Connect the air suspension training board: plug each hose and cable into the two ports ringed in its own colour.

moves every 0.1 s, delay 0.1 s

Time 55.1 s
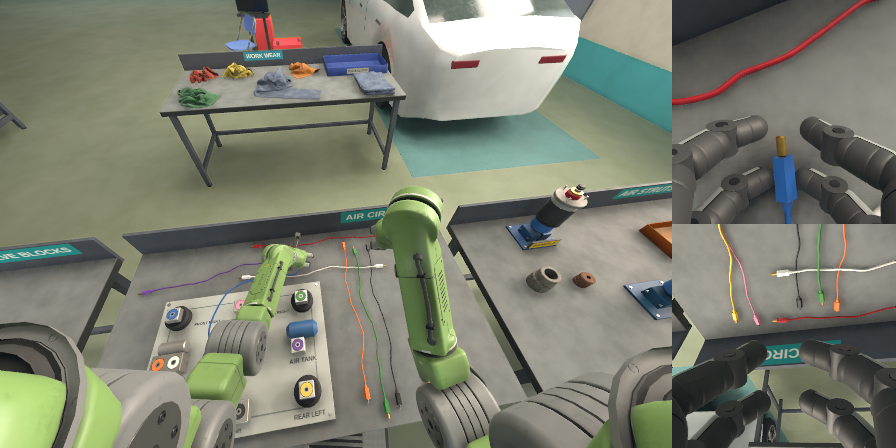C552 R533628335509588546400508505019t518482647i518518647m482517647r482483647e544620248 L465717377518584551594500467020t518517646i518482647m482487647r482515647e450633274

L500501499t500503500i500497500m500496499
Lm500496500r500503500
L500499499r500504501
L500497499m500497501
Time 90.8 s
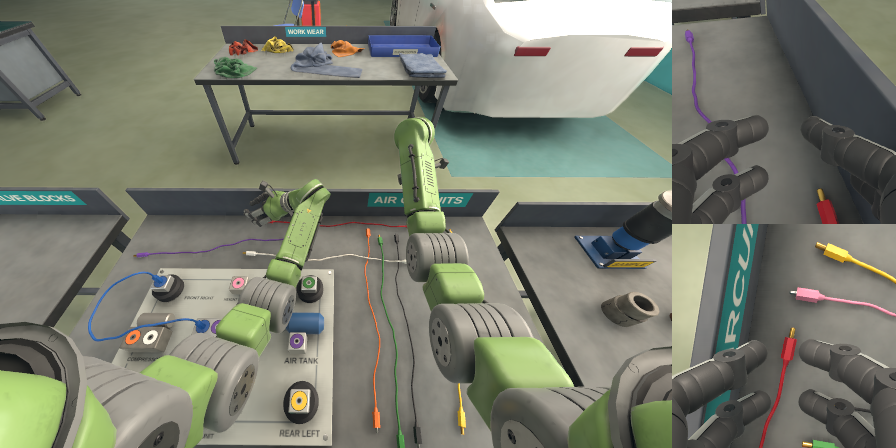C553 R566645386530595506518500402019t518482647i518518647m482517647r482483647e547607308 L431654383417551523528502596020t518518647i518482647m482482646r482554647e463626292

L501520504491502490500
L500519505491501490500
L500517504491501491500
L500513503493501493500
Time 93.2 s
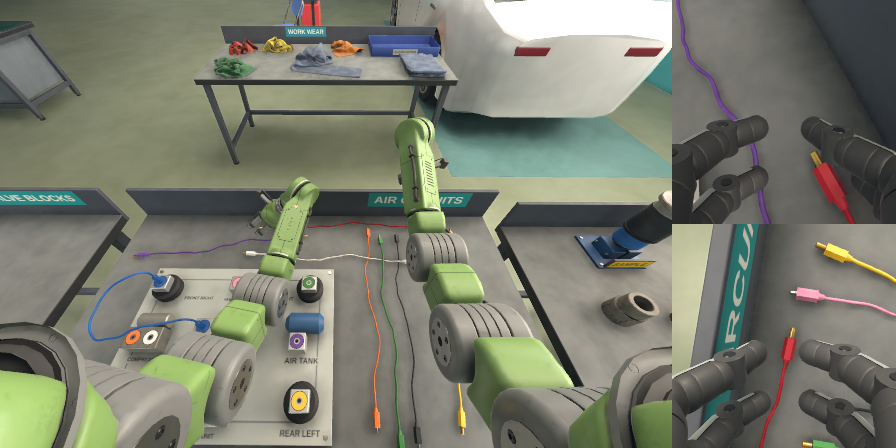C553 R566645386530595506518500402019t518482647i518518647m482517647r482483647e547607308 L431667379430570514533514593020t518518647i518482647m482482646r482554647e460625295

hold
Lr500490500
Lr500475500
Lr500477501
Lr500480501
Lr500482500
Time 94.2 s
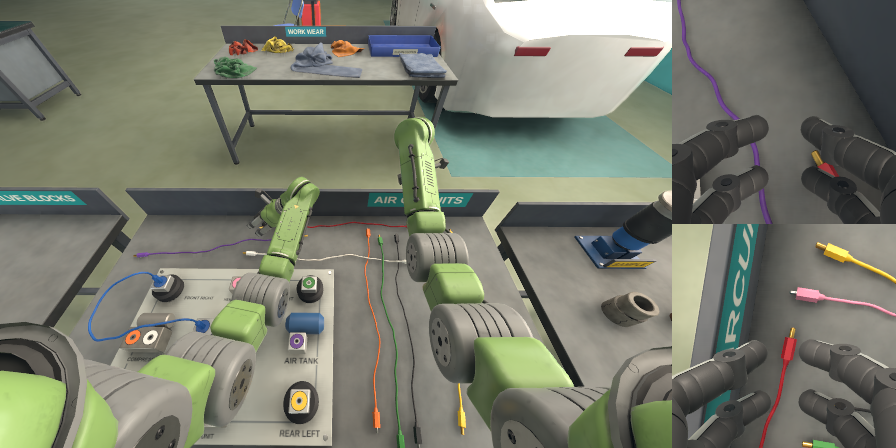C553 R566645386530595506518500402019t518482647i518518647m482517647r482483647e547607308 L432667379430570514532514594020t518518647i518482647m482482646r482519647e460625295

hold
L504500502504500503500
L509501506508500507500
L515502510511499512500
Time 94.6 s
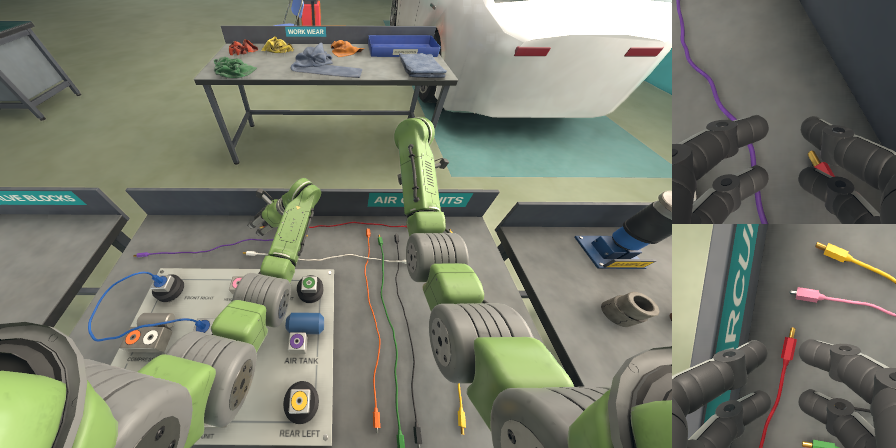C553 R566645386530595506518500402019t518482647i518518647m482517647r482483647e547607308 L433667380428567516532512594020t518518647i518482647m482482646r482518647e461625294

L519502512514498514500
L516502510512498512500
L510502506508499508500
L504500502
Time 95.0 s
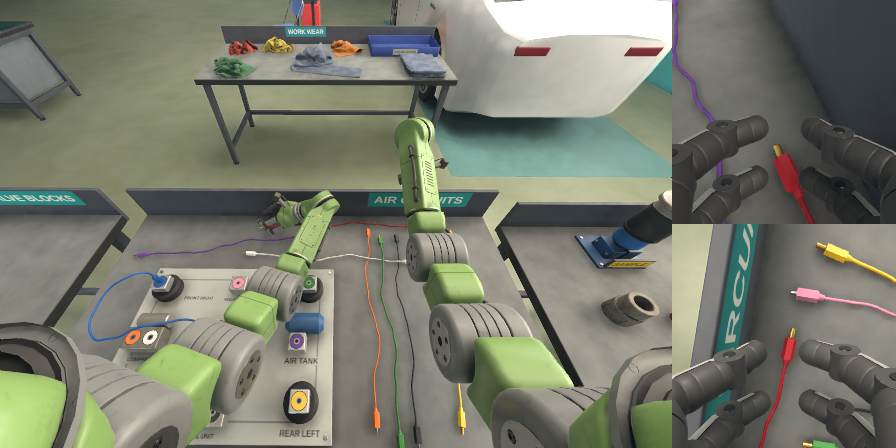C553 R566645386530595506518500402019t518482647i518518647m482517647r482483647e547607308 L438668385417550523528501596020t518518647i518482647m482482646r482518647e467623297

hold
L499499498500500500500
hold
hold
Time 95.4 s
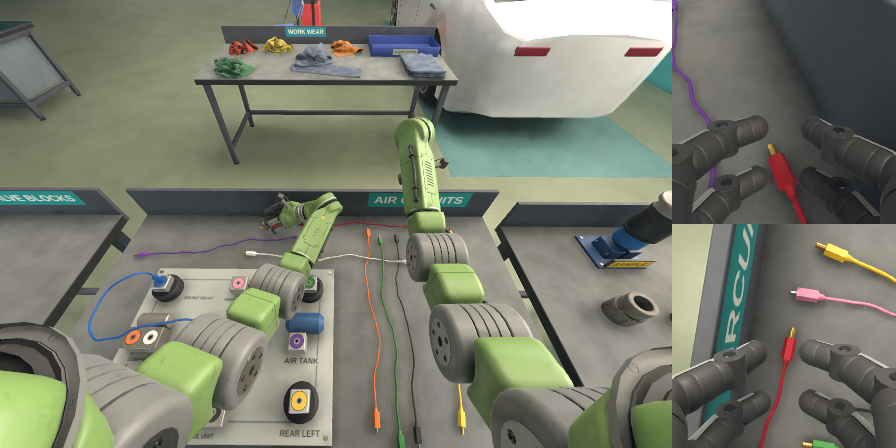C553 R566645386530595506518500402019t518482647i518518647m482517647r482483647e547607308 L439668386416548524528500596020t518518647i518482647m482482646r482518647e468622298

L500502502
L500506504
L500510503
L500514501
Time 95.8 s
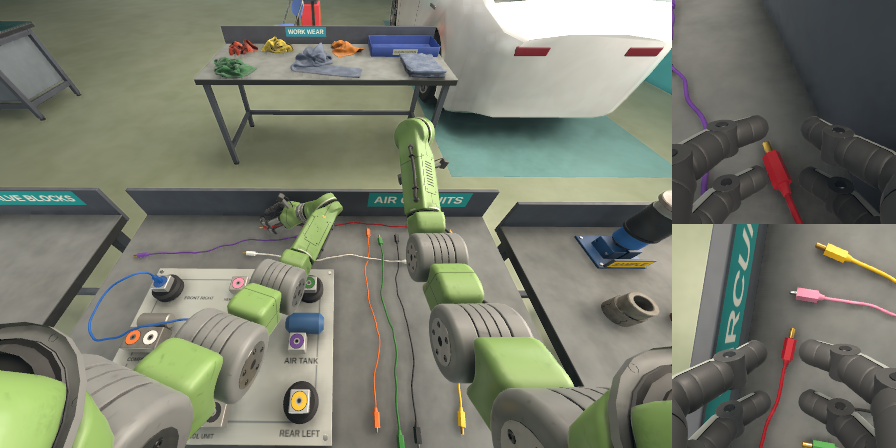C553 R566645386530595506518500402019t518482647i518518647m482517647r482483647e547607308 L439670387416548524528500596020t518518647i518482647m482482646r482518647e468621300

L500512499
L499508499501501500500
L499504498
hold
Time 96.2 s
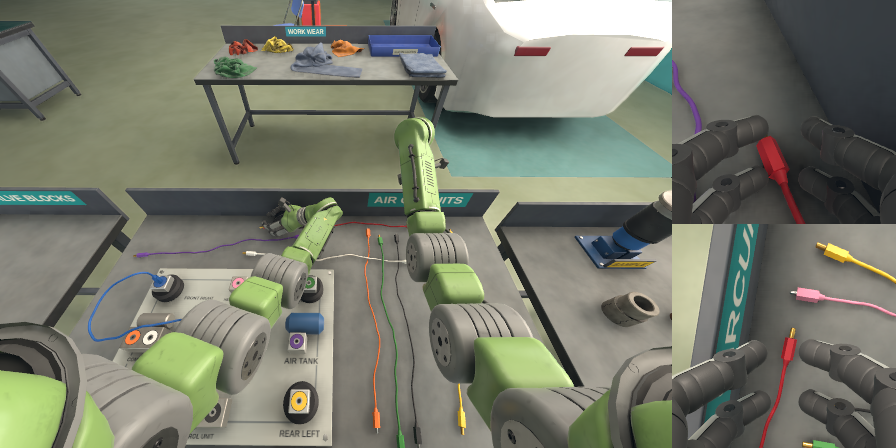C553 R566645386530595506518500402019t518482647i518518647m482517647r482483647e547607308 L439675387416548525528500596020t518518647i518482647m482482646r482518647e469619302

hold
hold
Lm500509500r500491500
Lm500519495r500481495
Lm500518495
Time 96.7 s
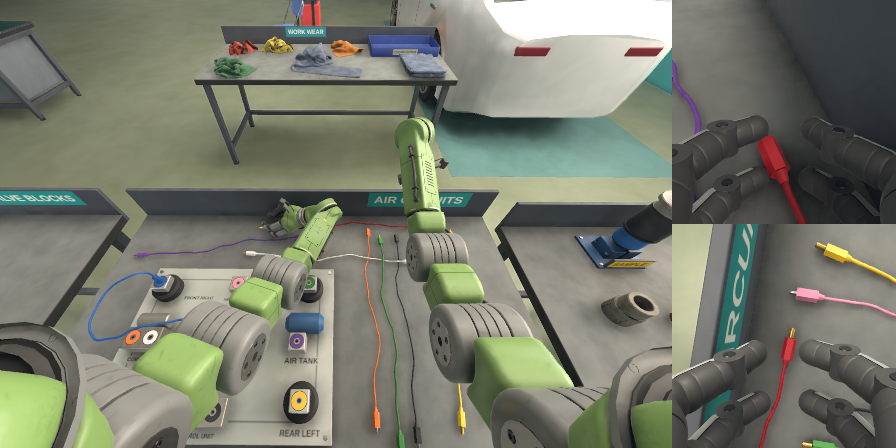C553 R566645386530595506518500402019t518482647i518518647m482517647r482483647e547607308 L439675387416548525529499596020t518518647i518482647m482483647r482518647e469619302

Lm499510497r498490497
Lm499507498r497493498
Lr496494498
Lr496495498
Lr495495498
Lr495496499
Lm501507497r494496499
hold
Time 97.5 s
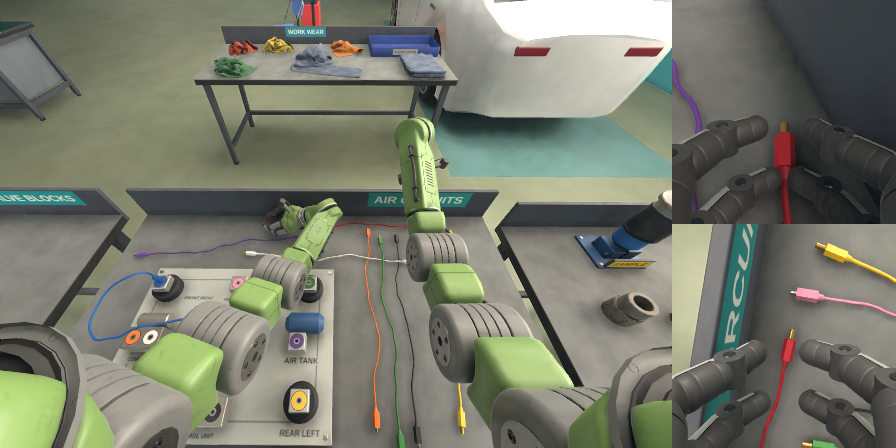C553 R566645386530595506518500402019t518482647i518518647m482517647r482483647e547607308 L439675387416548525529500596020t518518647i518482647m482491646r482511647e469619302

L499500499
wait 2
Lm500508496r500490496
Lm500513492r500486493
Lm500517490
Lm500521488
Lm500523487r500487494
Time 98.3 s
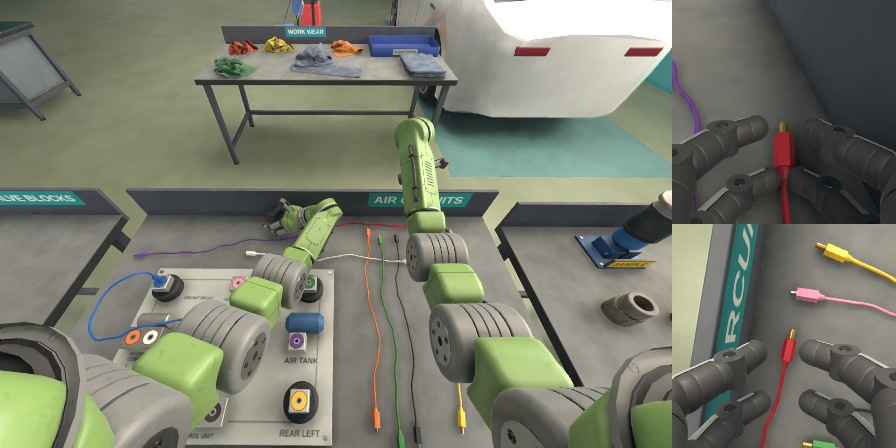C553 R566645386530595506518500402019t518482647i518518647m482517647r482483647e547606308 L439675388416548525529500596020t518518647i518482647m482491646r482510646e469619302

hold
hold
hold
hold
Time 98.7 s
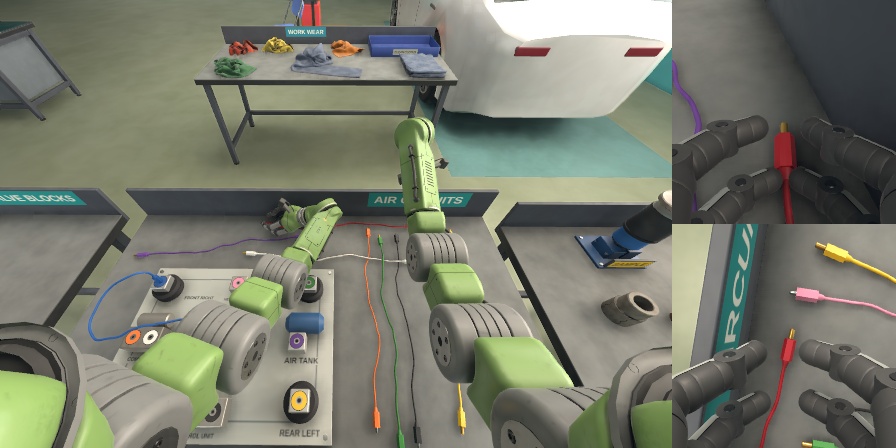C553 R566645386530595506518500402019t518482647i518518647m482517647r482483647e547607308 L439675387416548525529500596020t518518647i518482647m482492645r482511646e469619302

L499498498
L499496498
L499493499
L500490499m500504498
L500491498m500506498
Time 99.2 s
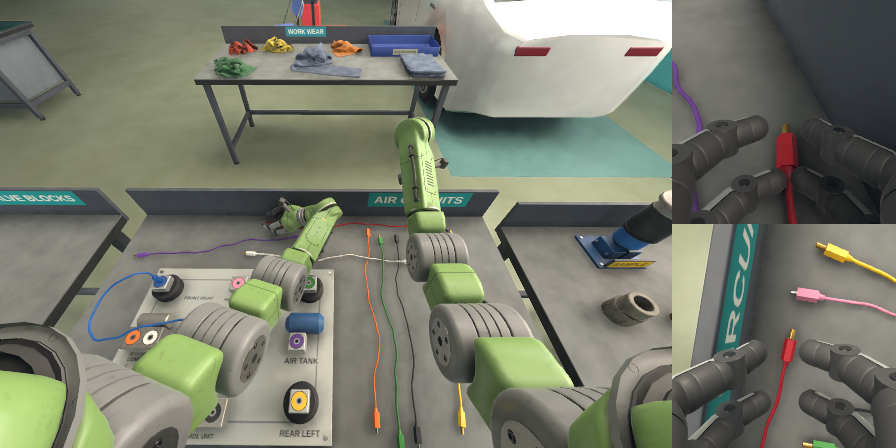C553 R566645386530595506518500402019t518482647i518518647m482517647r482483647e547606308 L439674387416548525529500596020t518518647i518482647m482495644r482512647e469620301

L500492498m500509497
L499493499m500513495
Lm500517492r500487494
L499498499m500520489
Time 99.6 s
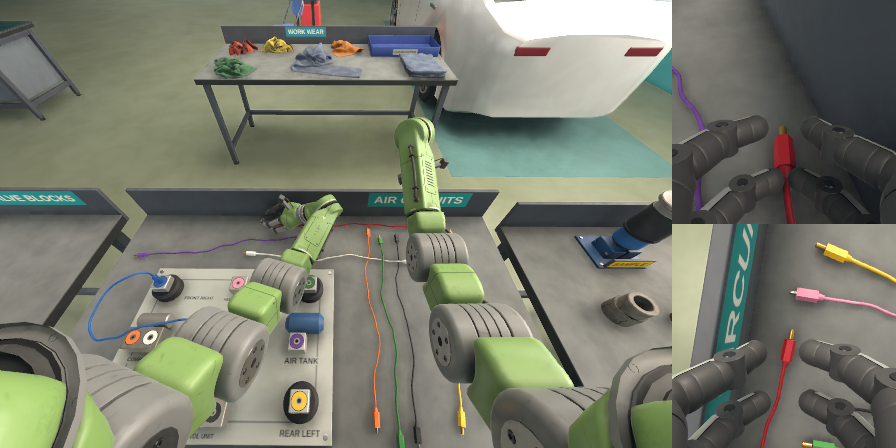C553 R566645386530595506518500402019t518482647i518518647m482517647r482483647e547607308 L439671387416548525529500596020t518518647i518482647m482493645r482511646e469621300

hold
hold
hold
R498501497501499494500 L503490498499500499500
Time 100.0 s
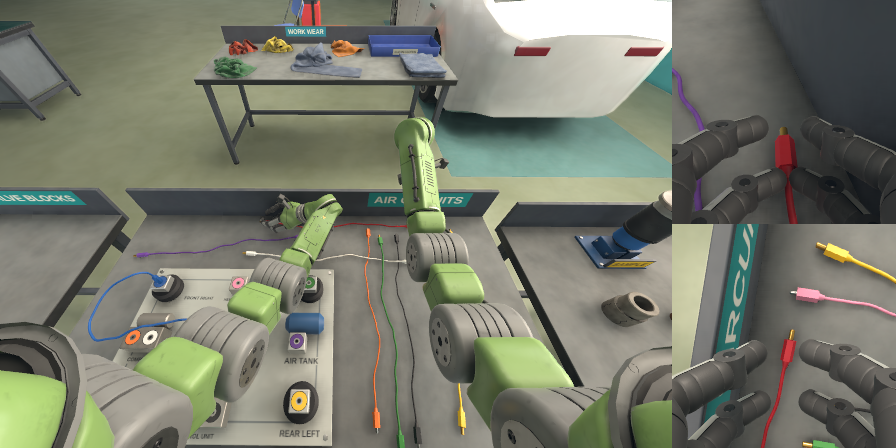C553 R566645386530595506518500402019t518482647i518518647m482517647r482483647e547607308 L439670387416548525529500596020t518518647i518482647m482495645r482512646e469620300

R497505495503497487500 L507481498499499496500
R495511491505495478500 L512478499497495489500
R495515488507493471500 L514481500495492481500
R495523488508493467500 L506488501495490474500
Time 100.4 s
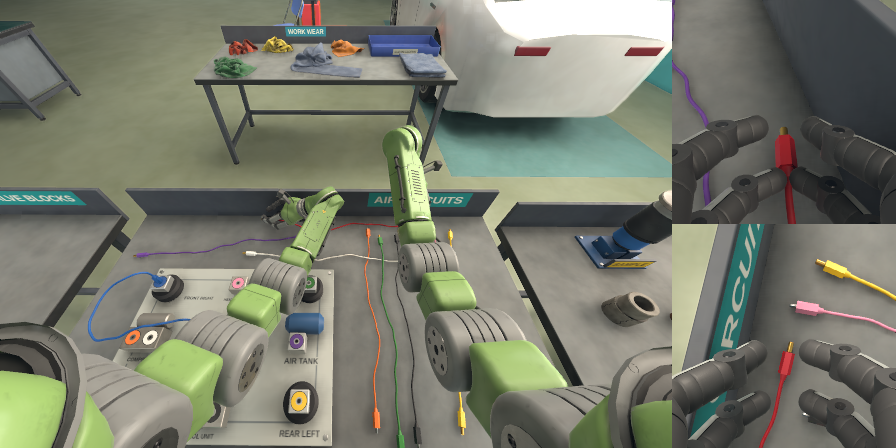C553 R565647385545589510522501402019t518482647i518518647m482517647r482483647e542613304 L442665387419554522526500597020t518518647i518482647m482495645r482512646e469619300

R495530491509493468500 L497496500495489470500
R496535500509493472500 L496499500495489471500
R497536509508493478500 L500499500496490474500
R498531510505495487500 L503498500498493481500
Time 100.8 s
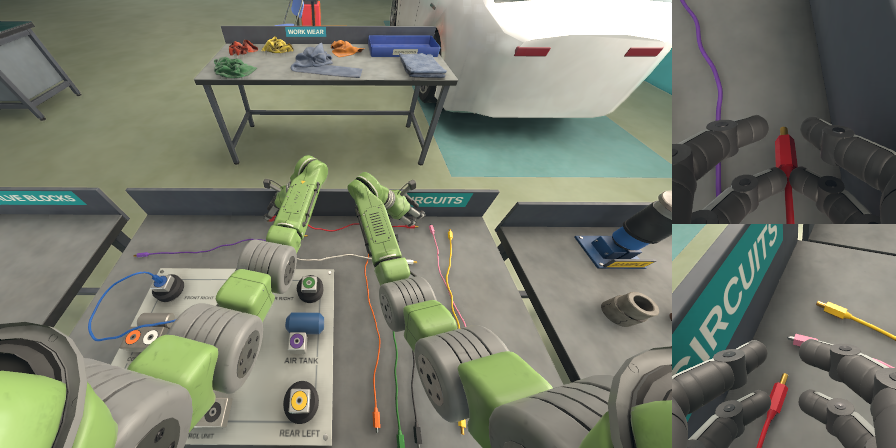C553 R565658383576560525531500405019t518482647i518518647m482517647r482483647e535627292 L444663387444582507512500599020t518518647i518482647m482495645r482512646e463610307

R499523505502497494500 L502497500499495488500m500504497
R500511501 L501498499500497494500m500507495
Lm500509494
R500499499 Lt500502501m500514492
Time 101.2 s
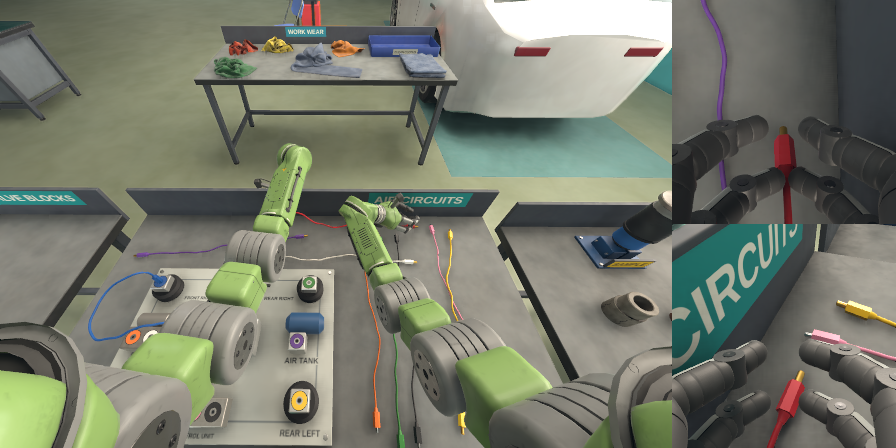C553 R564668385582548530535499406019t518482647i518518647m482517647r482483647e533627292 L446663387461592502504500600018t518516647i518482647m482493645r482511646e459607309

Lm500518490r500488495
Lt500502500m500521488
R500502499501500499500
R498505500502499497500
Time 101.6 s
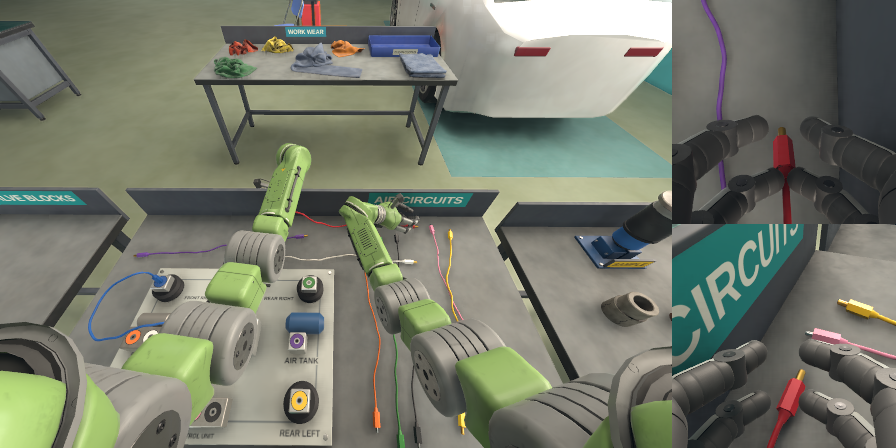C553 R564668386582548531536499407019t518482647i518518647m482517647r482483647e533627292 L446663387461592502504500600019t518517647i518482647m482493644r482510646e459607309

R498509500502499496500
R499514499
R500514498501500499500
R500511499 Lm500506498
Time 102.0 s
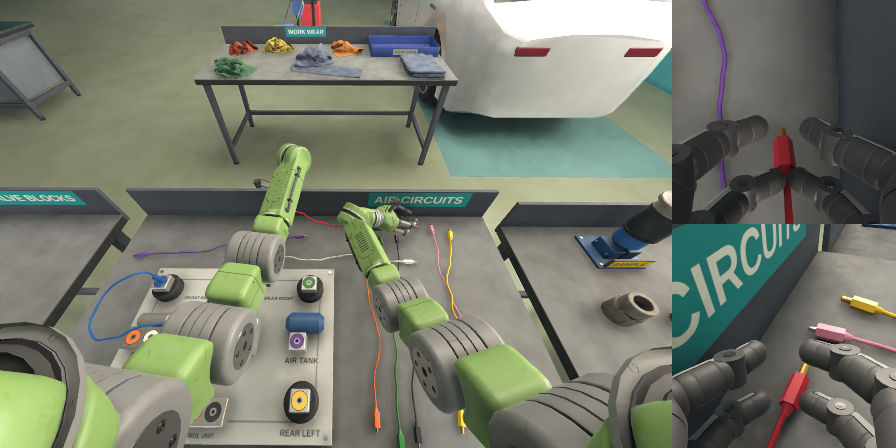C553 R564672386584544532536500407019t518482647i518518647m482517647r482483647e532627293 L446663387461592502504500600019t518517647i518482647m482494644r482511646e459607309

R500506499 Lm500509497
R500502499 Lm500512496
Lm500517493
Lm500520491r500487494
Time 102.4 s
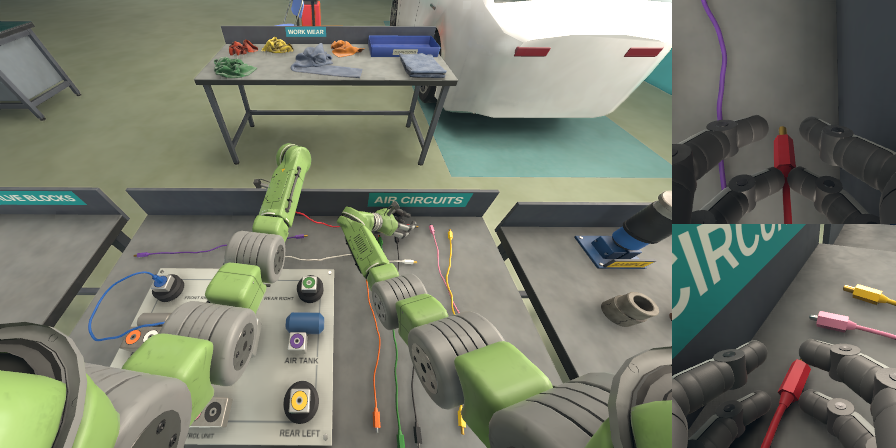C553 R564675386584544533536500407019t518482647i518518647m482517647r482483647e531626294 L446663387461592502504500600019t518517647i518482647m482494645r482511646e459607309

Rm500499500r500501500 Lm500522488
Rm500481495r500520494
hold
hold
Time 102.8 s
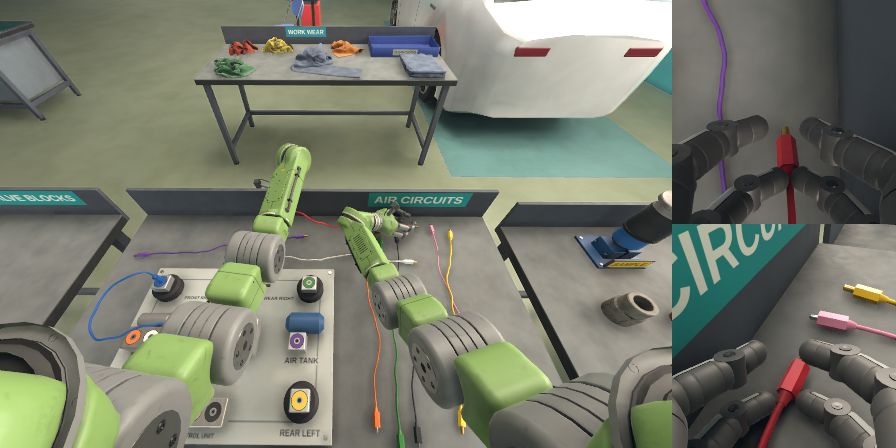C553 R564675386584544533536500407019t518482647i518518647m482511646r482490645e531626294 L446663387461592502504500600019t518517647i518482647m482496645r482513647e459607310

hold
Rm500487495
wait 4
R496491498500500501500 L498493497499498497500
R490480496499501503500 L496487494500496495500
R480467494498503508500 L493478489500493491500m500502497
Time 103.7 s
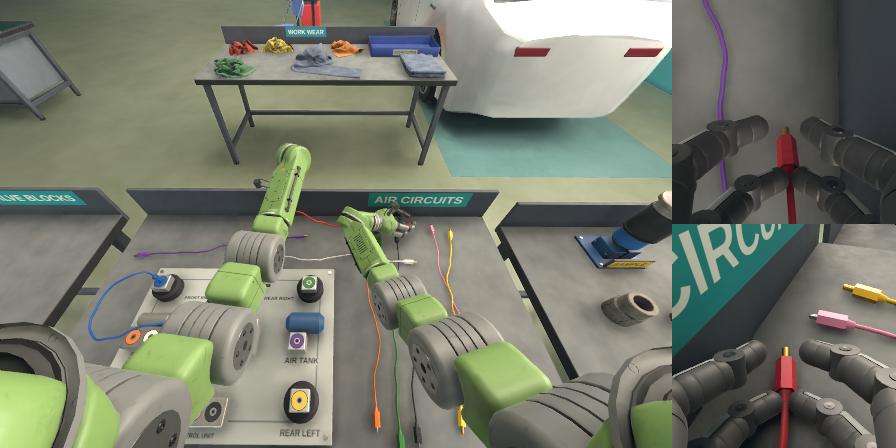C553 R563674386583544533536500407019t518482647i518518647m482510647r482491646e531626293 L446662387463593501503500600020t518518647i518482647m482496645r482513647e459607309

R472461492496505512500e496495502 L492472485501490488500m500503495e484496496
R466459491495506515500e489484511 L490467484502488486500m500503495
R464461492495507517500 L489468484501488485500m500508493
R463463493495508518500 L489467486502489485500m500514492
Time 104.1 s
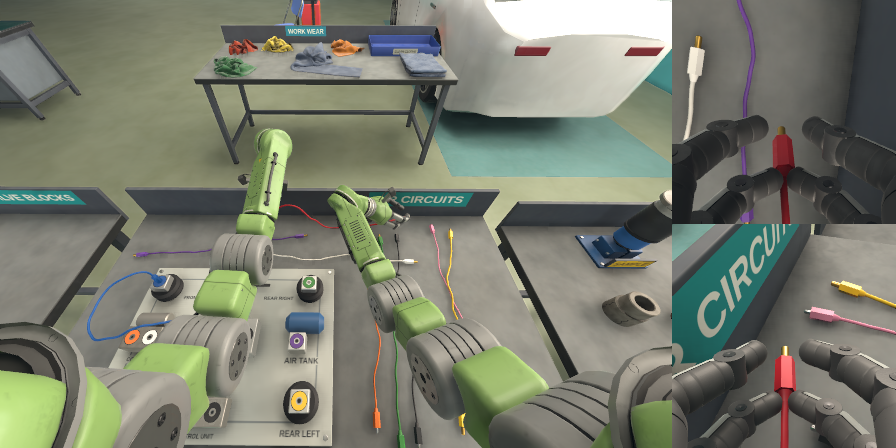C553 R552660383577558526531501405019t518482647i518518647m482510647r482491646e529625293 L443652382478597499490499600021t518519647i518482647m482492644r482509646e453605306

R463467493495509518500 L489468486503489486500m500520491
R464469495496511519500 L489468487503489486500
R465471496496513520500 L488468487504489486500
R465474497497515520500 L488468488505488486500
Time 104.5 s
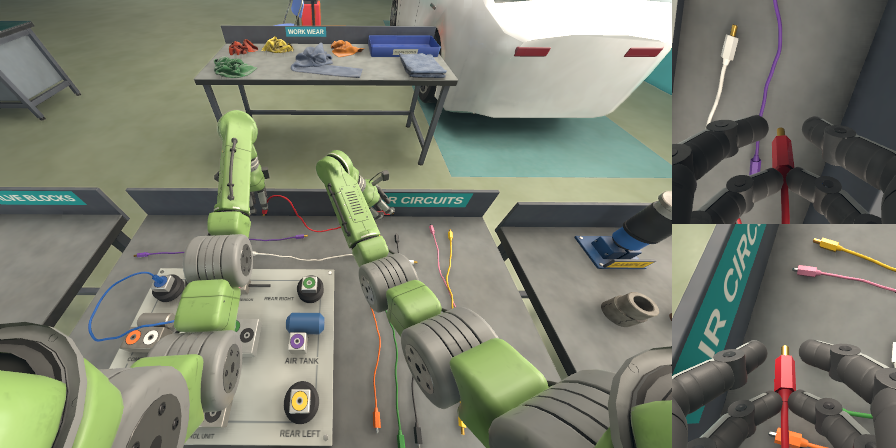C553 R536647380562577514519502402019t518482647i518518647m482510647r482491646e524614300 L439639377498600502475498597021t518519647i518482647m482493644r482510646e445599302

R465476498498516519500 L488468489505489486500
R465477498500517519500 L488468489506489487500
R466478499501518520500 L487468490507489487500
R466480498502518520500 L487469491508490487500
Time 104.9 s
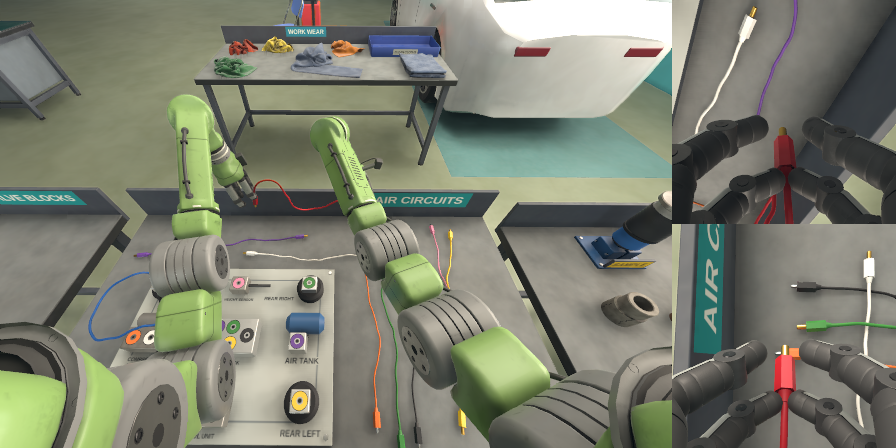C553 R521638380540592501496503400019t518482647i518518647m482510647r482491646e522597308 L434626373517598511459497591021t518519647i518482647m482494644r482511646e438593295

R466481498503518520500 L487468493508490488500
R466483498505518519500 L487469493508490489500
R467483499506518518500 L487470495509491489500
R466485498507519518500 L488475496508492491500
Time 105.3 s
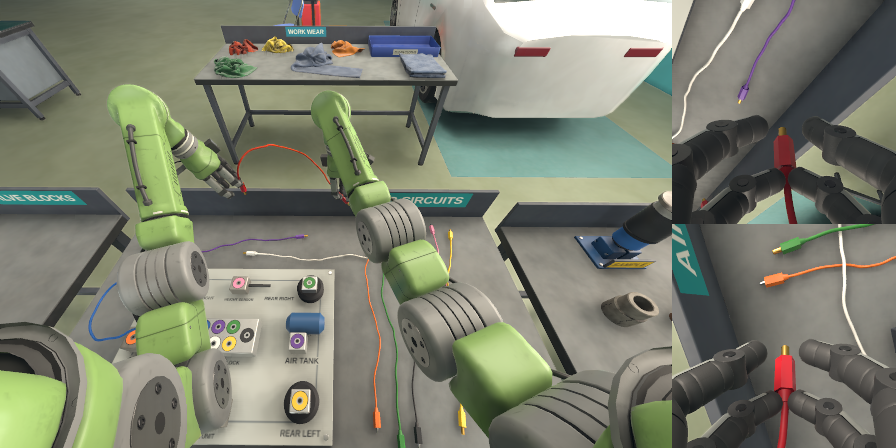C553 R505631380513599499470503405019t518482647i518518647m482510647r482491646e522586309 L428613371531591526445495583021t518519647i518482647m482494644r482511646e432589289

R465485498508519517500 L491480497506494493500
R467486499509517515500 L495488497504496496500
R471488499509516513500 L498494498502498498500
R479492499506512509500
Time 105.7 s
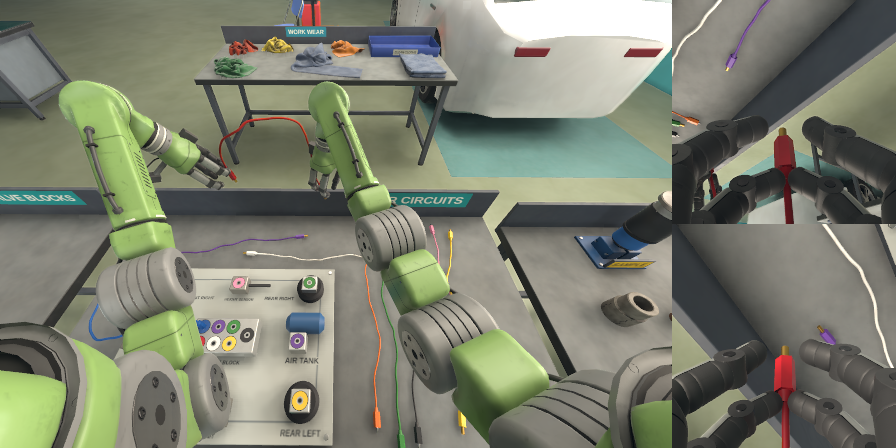C553 R490624380491599510445503417019t518482647i518518647m482510647r482491646e522588306 L424605370537585537437494577021t518519647i518482647m482494644r482511646e429589285

R487495499504507506500
R495497499502503503500
Re502492495
hold
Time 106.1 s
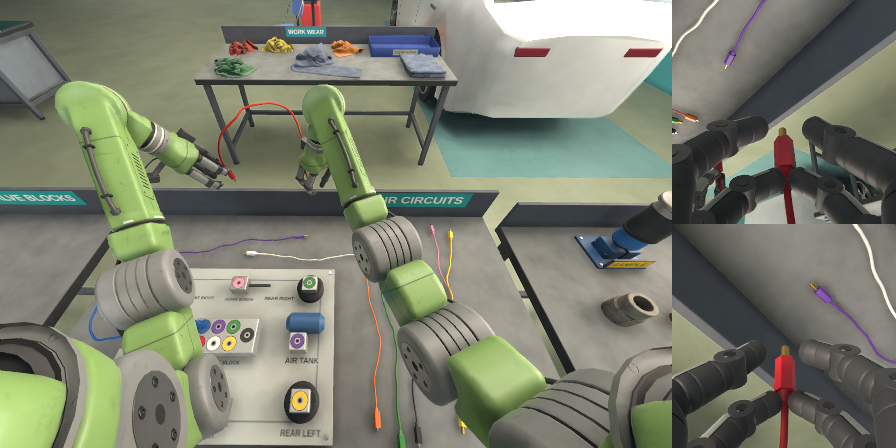C553 R483622381483597518435503424019t518482647i518518647m482510647r482491646e520592303 L424604370538584538436494577021t518519647i518482647m482494644r482511646e429589285

hold
Re501495498
hold
R501499499
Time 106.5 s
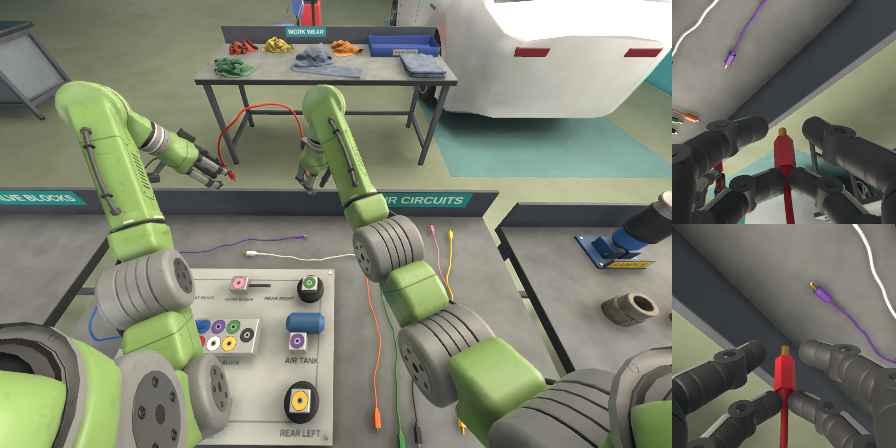C553 R483622381483597518435503424019t518482647i518518647m482510647r482491646e521590303 L424604370538584538436494577021t518519647i518482647m482494644r482511646e429589285

hold
hold
hold
L502498499
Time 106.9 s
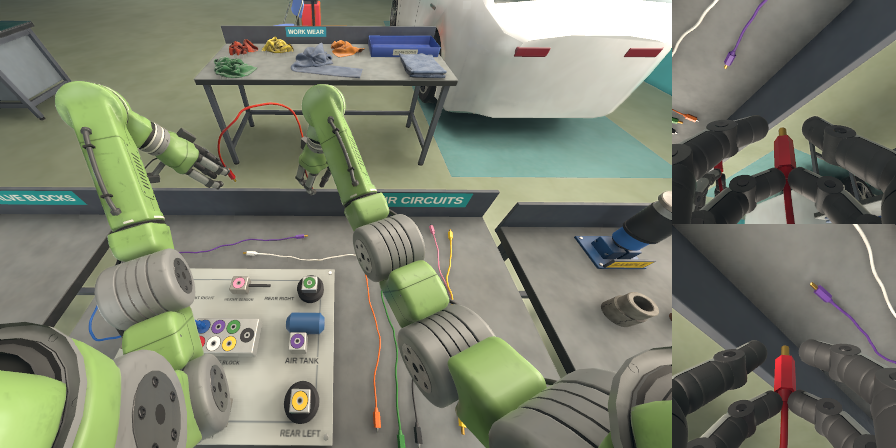C553 R483622381483597518435503424019t518482647i518518647m482510647r482491646e521590303 L424604370538584538436494577021t518519647i518482647m482494644r482511646e429589285

L503498498
hold
hold
L501499499
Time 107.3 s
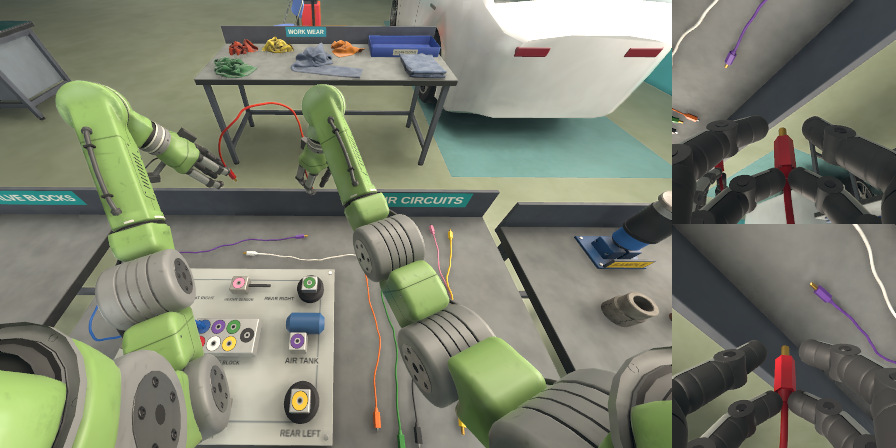C553 R483622381483597518435503424019t518482647i518518647m482510647r482491646e521590303 L425604370538584538436494577021t518519647i518482647m482494644r482511646e429589285

hold
hold
hold
B499500502
B494498510
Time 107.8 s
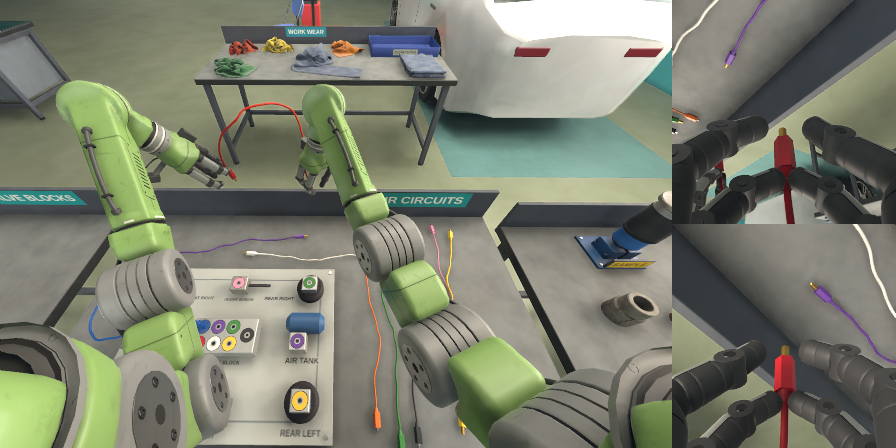C553 R483622381483597518435503424019t518482647i518518647m482510647r482491646e521590303 L425604370538584538436494577021t518519647i518482647m482494644r482511646e429589285

B486495523
B477492538
B469489550
B462486561
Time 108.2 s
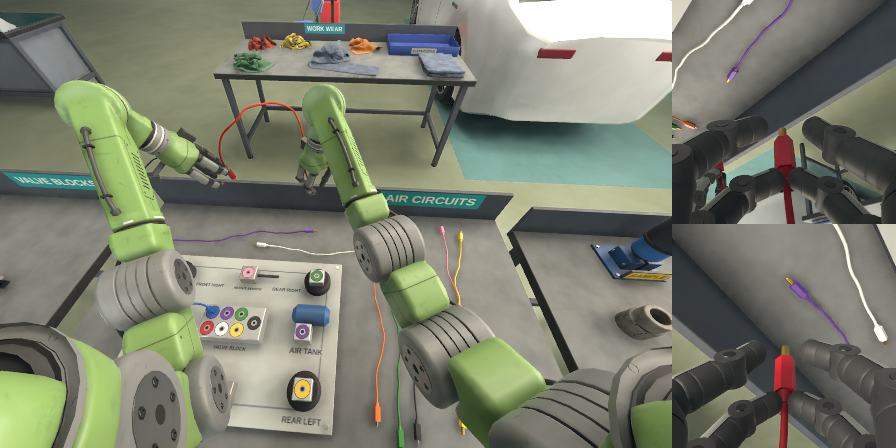C553 R483623380483597517435502424019t518482647i518518647m482510647r482491646e522590302 L425604369538585538436494577021t518519647i518482647m482494644r482511646e430588285

R501497495501500500500 B458484569
R502499498 B455483575
B453483577
B454483576
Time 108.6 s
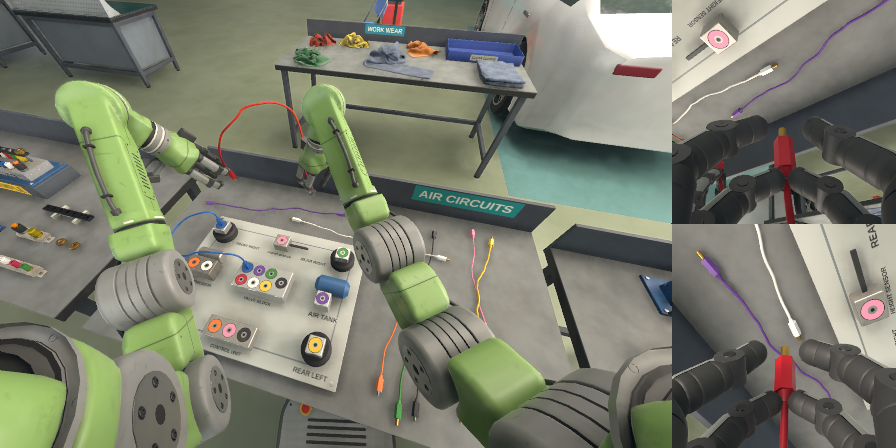C553 R483622381483597518435503424019t518482647i518518647m482510647r482491646e523590304 L425604370538584538436494577021t518519647i518482647m482494644r482511646e431589289

B456483574
B459484569
B463486560
B470489549
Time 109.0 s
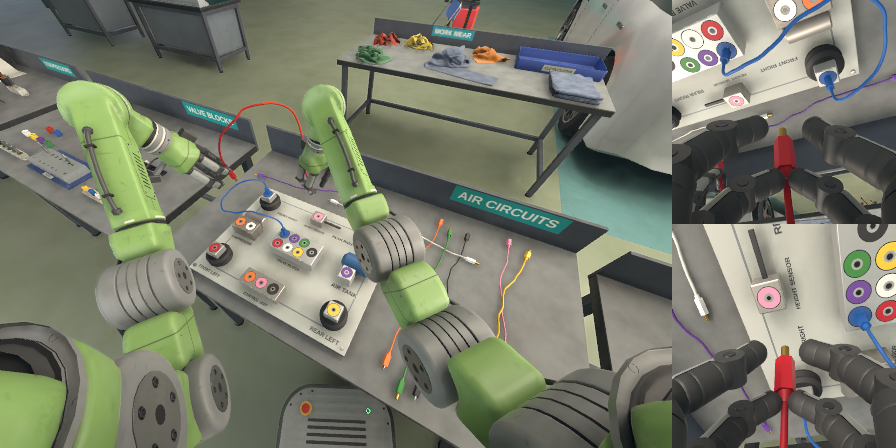C552 R483622381483597518435503424019t518482647i518518647m482510647r482491646e523590305 L425604371538584538436494577021t518519647i518482647m482494644r482511646e431589289

B478492536
B486496523
hold
hold
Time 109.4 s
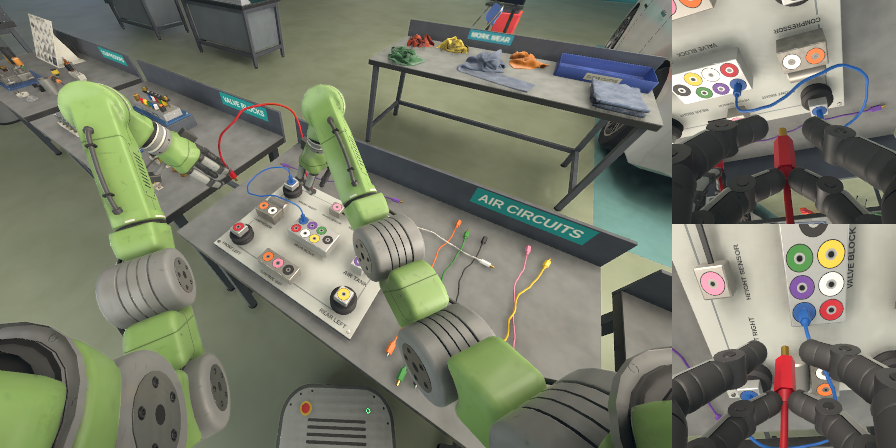C552 R483622382483597519435503424019t518482647i518518647m482510647r482491646e521590305 L425604371538584538436494577021t518519647i518482647m482494644r482511646e429589287

hold
hold
hold
hold
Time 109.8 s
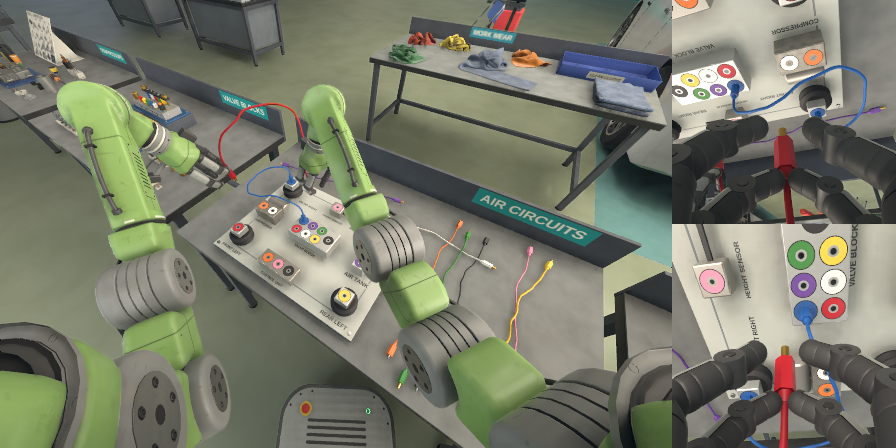C553 R483623381483597518435503424019t518482647i518518647m482510647r482491646e521590302 L425604370538585538436494577021t518519647i518482647m482494644r482511646e429589284

hold
hold
hold
hold
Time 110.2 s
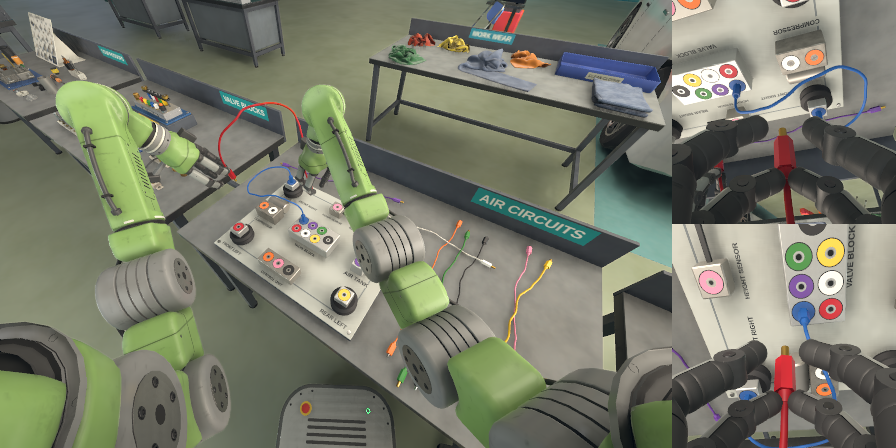C553 R483622381483597518435503424019t518482647i518518647m482510647r482491646e521590303 L425604371538584538436494577021t518519647i518482647m482494644r482511646e429589285

hold
hold
R497503493501503501500 L500504497499501501500
R492510489502505503500 L498512497498502503500
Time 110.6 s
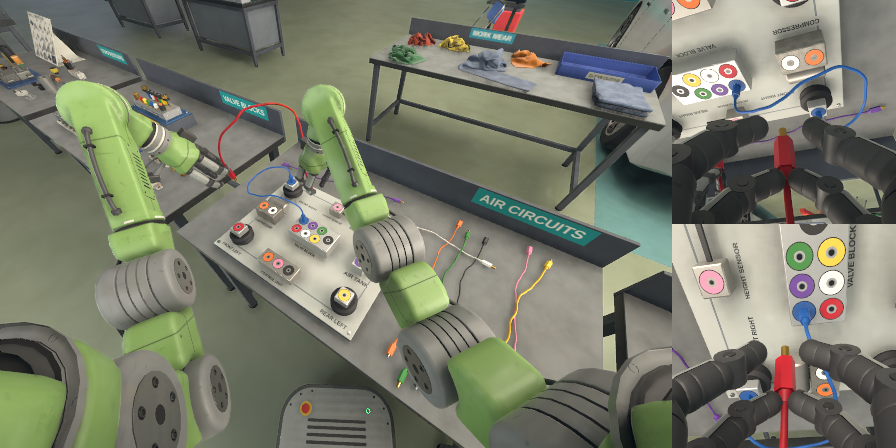C553 R483622381483597518435503424019t518482647i518518647m482510647r482491646e521590303 L425604370538585538436494577021t518519647i518482647m482494644r482511646e429589285

R486524485504508505500 L497521497496504506500
R483534483506510507500 L496528497495505508500
R481541482507510507500 L497530497494506508500
R482541484508510507500 L498528497495506508500
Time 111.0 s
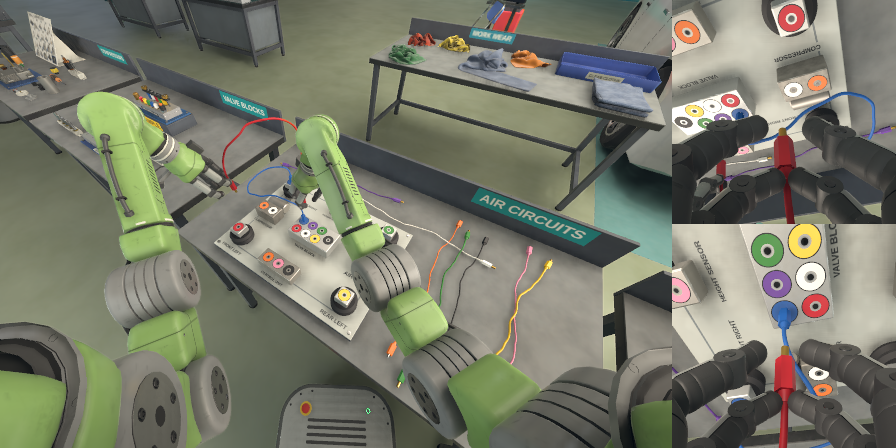C553 R476633375479594527426502433019t518482647i518518647m482510647r482491646e520602295 L423614369532590530442493581021t518519647i518482647m482494644r482511646e430591286

R484541486507508506500 L499520497496504507500
R488539489506506505500 L499513498497503505500
R493529493504504503500
R497519496502502502500 L501501499
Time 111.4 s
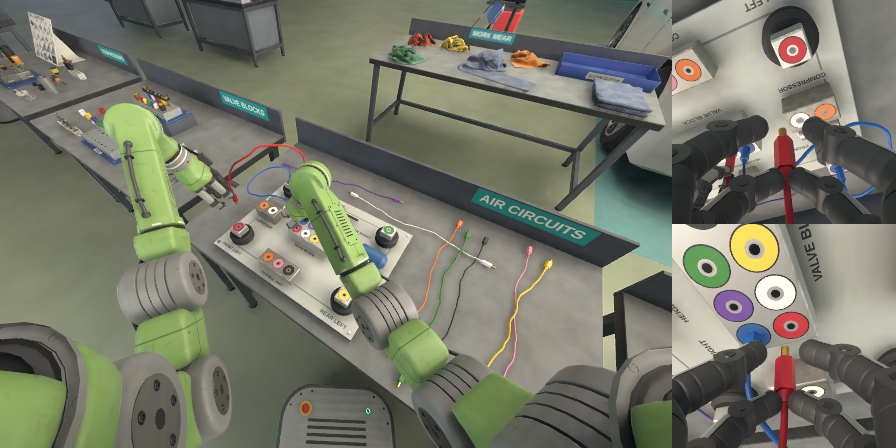C553 R469650371475589538419502442019t518482647i518518647m482510647r482491646e521617284 L421622369526594523447494585021t518519647i518482647m482494644r482511646e431594288

R499508498
hold
hold
hold
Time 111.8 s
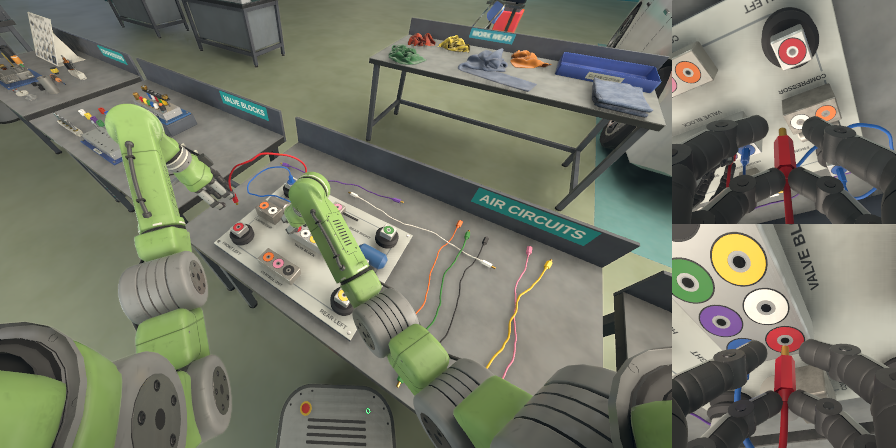C553 R468653370475588539418502443019t518482647i518518647m482510647r482491646e522621282 L421623369526594523448494585021t518519647i518482647m482494644r482511646e431595288

hold
hold
hold
R501500499
R501502499
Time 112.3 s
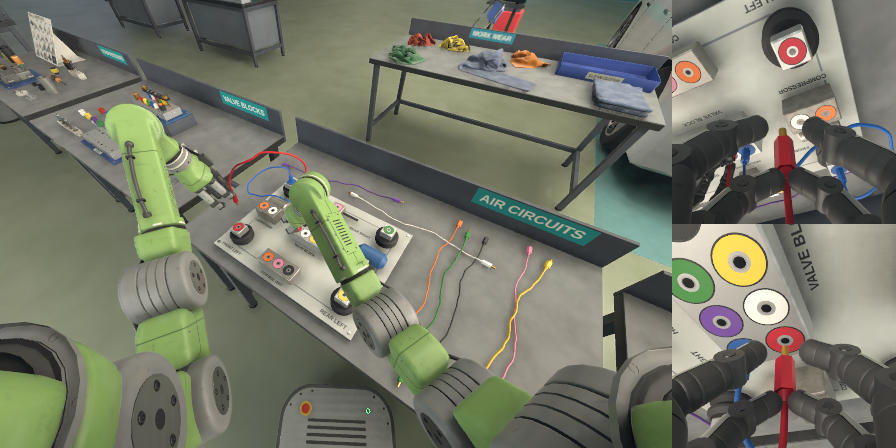C553 R469653370475588539418502443019t518482647i518518647m482510647r482491646e522621282 L421623369526594523447494585021t518519647i518482647m482494644r482511646e431595288

R501505500
R501506500
R501506499
R500507499500500501500
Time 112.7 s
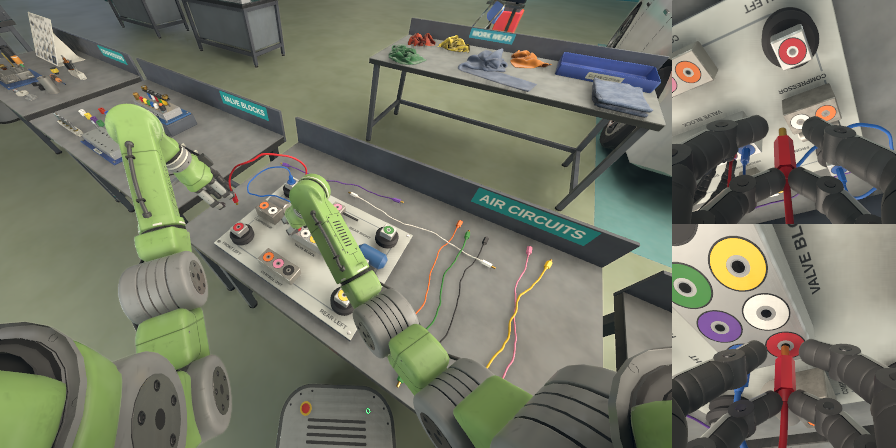C553 R469656371475589539418502443019t518482647i518518647m482510647r482491646e522621282 L421623369526594523447494585021t518519647i518482647m482494644r482511646e431595288

R500510499499500502500
R501515499
R502521499
R502521499
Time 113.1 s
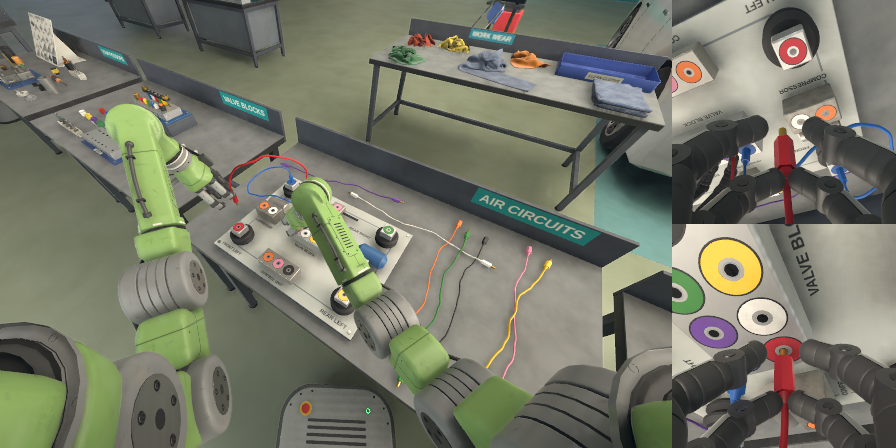C552 R468658371473588539418500443019t518482647i518518647m482510646r482491646e522622282 L421623369526594523447493585021t518519647i518482647m482494644r482511646e431595289

R502523497
R502523497
hold
hold
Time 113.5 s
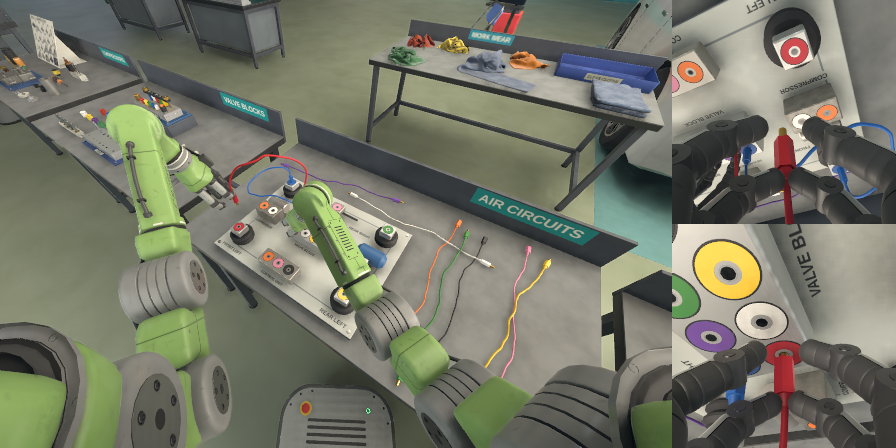C552 R467659373471586541418500443019t518482647i518518647m482510646r482491645e522623282 L421622370526594524447493585021t518519647i518482647m482494644r482511646e430595290

hold
R503523496
R504524495
hold
hold
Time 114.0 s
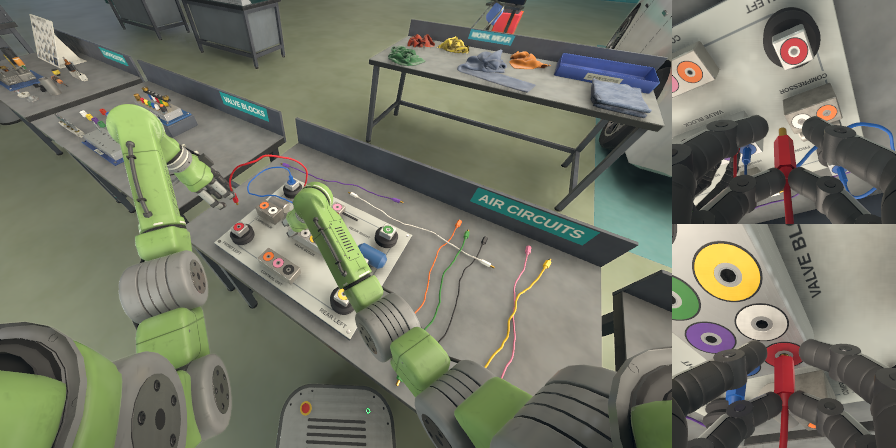C552 R468660372471586541418500443019t518482647i518518647m482510645r482491645e523624282 L421622370526594524447493585021t518519647i518482647m482494644r482511646e430595290

hold
hold
hold
hold
